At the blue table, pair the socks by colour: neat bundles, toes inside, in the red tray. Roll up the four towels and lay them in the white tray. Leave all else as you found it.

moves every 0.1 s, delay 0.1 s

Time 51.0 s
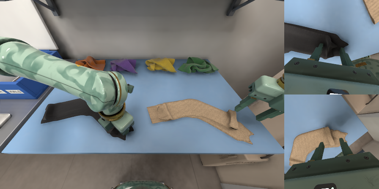C550 R593579290500600500582500443050e640539238 L481596286496600503577505436054e414527297 E500550

L500503500
hold
L499502500
hold
hold
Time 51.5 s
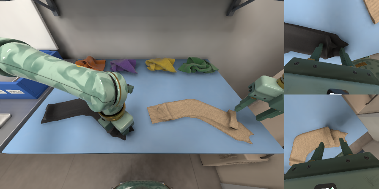C550 R593579290500600500582500443050e640539238 L481597286496600503577505436054e414527297 E500550

L499502500500500500493
hold
L498501501500500500490
L497501502
L497502502500500501493
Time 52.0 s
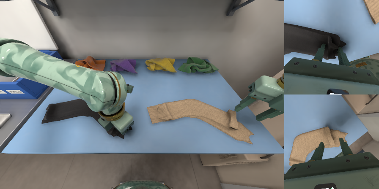C550 R593579290500600500582500443050e640539238 L481597286496600503577504436040e413527297 E500550

L497502502
L497502502500500500494
L496502502
L497502502500500500493
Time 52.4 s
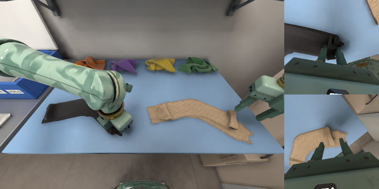C550 R593579290500600500582500443050e640539238 L480597287496600503577505436027e412527296 E500550

L497502502
L497502502500500500493
L496502502
L497502501500500500495
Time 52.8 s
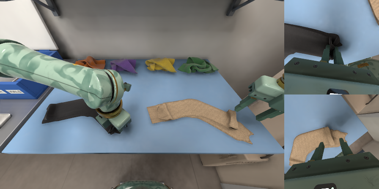C550 R593579290500600500582500443050e640539238 L479597288496600503577505436013e411528296 E500550

L497502502
L497502502
L496502502
L496502502
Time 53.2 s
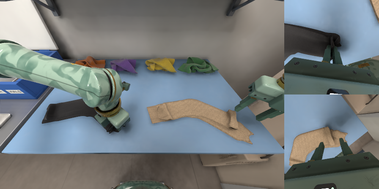C550 R593579290500600500582500443050e640539238 L478596289496600503577505436008e409528295 E500550

hold
hold
hold
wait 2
L497498502498500497497
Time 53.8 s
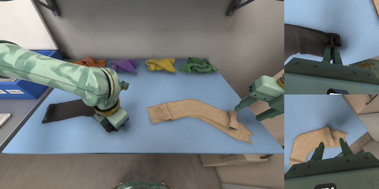C550 R593579290500600500582500443050e640539238 L477596289496600503577505436008e408528295 E500550

L494493504495500494500
L493490505494500492500
L494489505494500492500
L494490505493500492500
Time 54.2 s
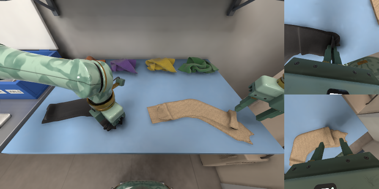C550 R593579290500600500582500443050e641539238 L475594290503600497577496436006e402530291 E500550

L494492505492500490490
L494492505492500489500
L494492505492500490500
L494492505491500490500
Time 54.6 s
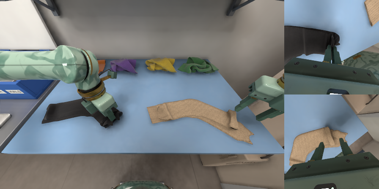C550 R593579290500600500582500443050e640539238 L472590293517598486575479438005e393534285 E500550

L494493505491500489500
L494496505491500489500
L494499505491500489500
L493501506491500489500
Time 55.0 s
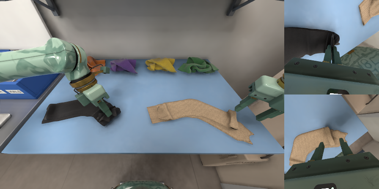C550 R593579290500600500582500443050e640539238 L470588295531591474570460442005e387539280 E500550

L493501506491500489500
L493500506491500489500
L493501506491500490500
L494504505493500491500
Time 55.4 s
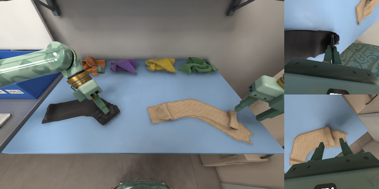C550 R593579290500600500582500443050e640539238 L467588298545581462562441448005e383544277 E500550

L495508504494500492500
L495509503494500492500
L495509503494500493500
L497506502
